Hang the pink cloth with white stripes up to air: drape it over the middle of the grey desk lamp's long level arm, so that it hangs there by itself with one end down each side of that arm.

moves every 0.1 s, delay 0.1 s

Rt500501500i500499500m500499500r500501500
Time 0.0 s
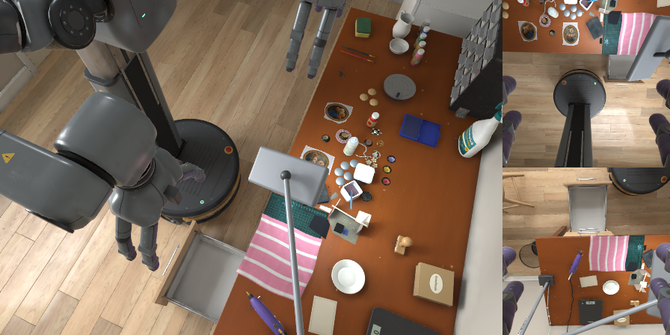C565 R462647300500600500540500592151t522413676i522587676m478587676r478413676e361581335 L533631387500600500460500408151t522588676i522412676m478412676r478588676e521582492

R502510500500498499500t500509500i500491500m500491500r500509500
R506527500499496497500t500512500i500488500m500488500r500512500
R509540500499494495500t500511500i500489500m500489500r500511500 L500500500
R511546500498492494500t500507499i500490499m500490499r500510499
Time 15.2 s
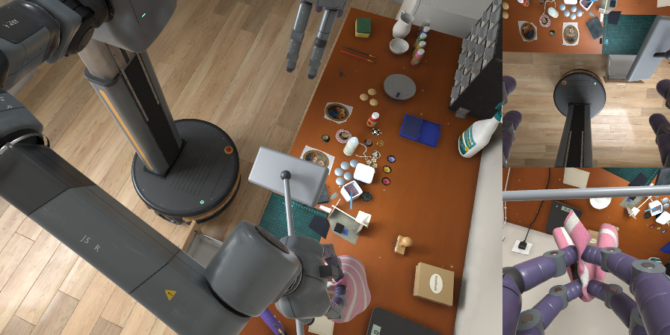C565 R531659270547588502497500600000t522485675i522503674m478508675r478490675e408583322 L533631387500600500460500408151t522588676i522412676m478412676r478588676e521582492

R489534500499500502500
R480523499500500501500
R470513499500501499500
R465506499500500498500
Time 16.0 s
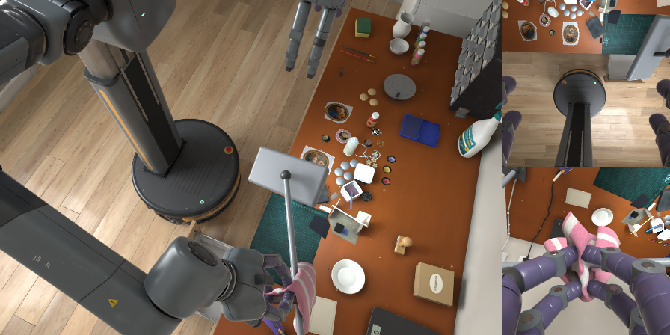C565 R510676270552585501498500600000t522485675i522503674m478508675r478490675e388590319 L533631388500600500460500408151t522588676i522412676m478412676r478588676e521582492

R484528499501500486500e466525499
R490533500501500486500e472533496
R496534500500500487500e479539494
R501532500500500489500
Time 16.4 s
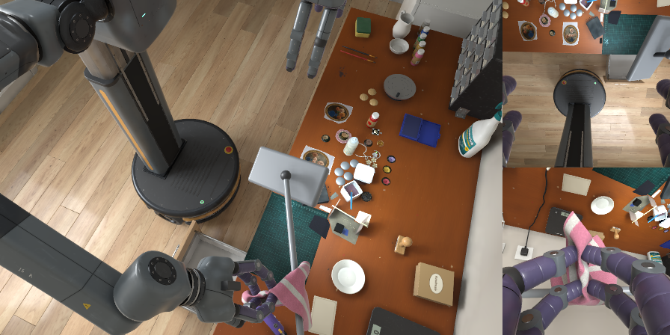C565 R505688269568573502498500600000t522485675i522503674m478508675r478490675e373602318 L533631388500600500460500408151t522588676i522412676m478412676r478588676e521582492

R504528501500500491500
R504519501500500494500
R502508501
hold
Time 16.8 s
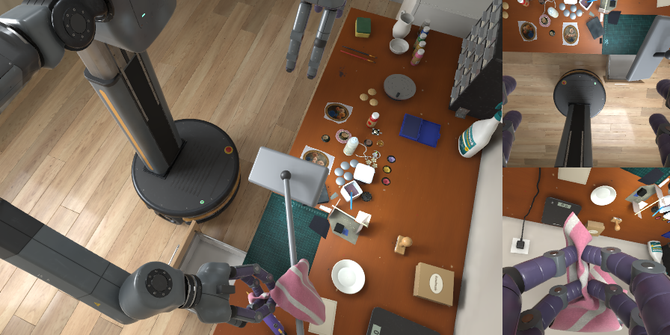C565 R506699270576565502497500600000t522485675i522503674m478508675r478490675e369616316 L533631387500600500460500408151t522588676i522412676m478412676r478588676e521582492

hold
hold
R500500500
hold
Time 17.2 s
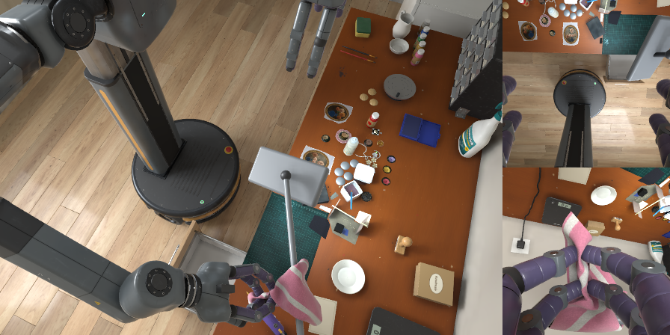C565 R506698270576565502498500600000t522485675i522503674m478508675r478490675e369616316 L533631388500600500460500408151t522588676i522412676m478412676r478588676e521582492

hold
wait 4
R500500500
hold
hold
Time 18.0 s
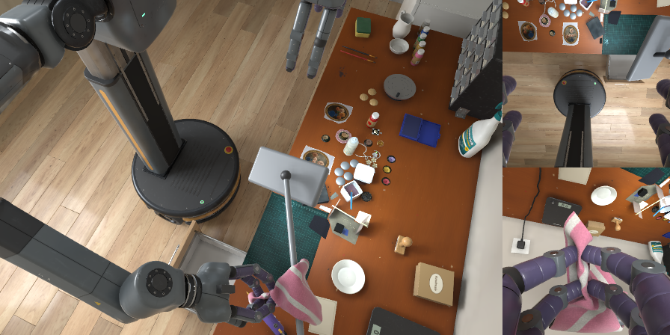C565 R506699270576565502498500600000t522485675i522503674m478508675r478490675e369616316 L533631387500600500460500408151t522588676i522412676m478412676r478588676e521582492

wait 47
Rt500520490i500472482m500468481r500533481
Rt500504497i500494494m500490493r500511493
Rt500477501i500530502m500525501r500476501
Rt500462501i500542503m500539502r500461501
Rt500463502i500550503m500545502r500455502
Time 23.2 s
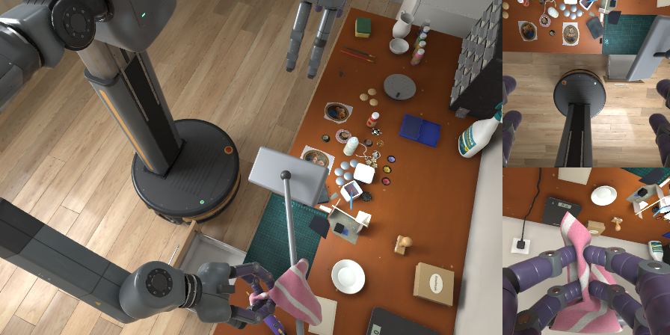C565 R506699270576565502498500600022t522473675i522515674m478517675r478482675e369616316 L533631387500600500460500408151t522588676i522412676m478412676r478588676e521582492

Rt500480500i500531500r500472500
Rt500494500i500515499
hold
R499500500m500501500
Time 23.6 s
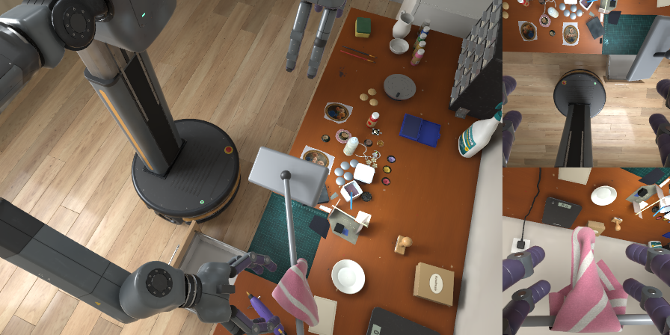C565 R506699270576565502498500600090t522445676i522554676m478554676r478446676e369616316 L533631387500600500460500408151t522588676i522412676m478412676r478588676e521582492

hold
hold
R499499500
R498499500
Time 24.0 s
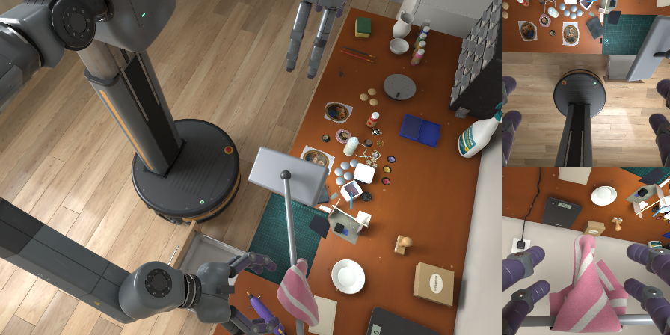C565 R506699270576565502498500600090t522445676i522555676m478555676r478445676e369616316 L533631387500600500460500408151t522588676i522412676m478412676r478588676e521582492

R498500501
R494500501
R484500500
R474499499
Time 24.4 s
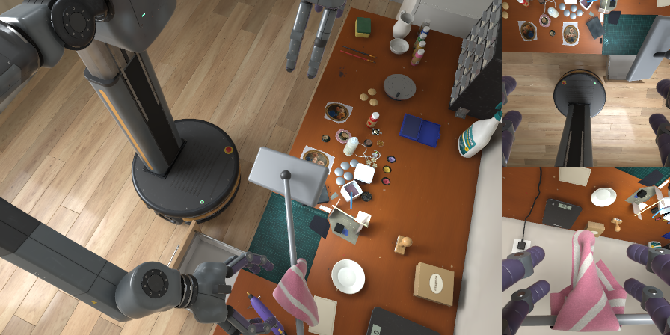C565 R503698270576565502498500600090t522445676i522555676m478555676r478445676e368615317 L534631387500600500460500408151t522588676i522412676m478412676r478588676e521582492

R465500499
R458500499
R452500499
R451500499
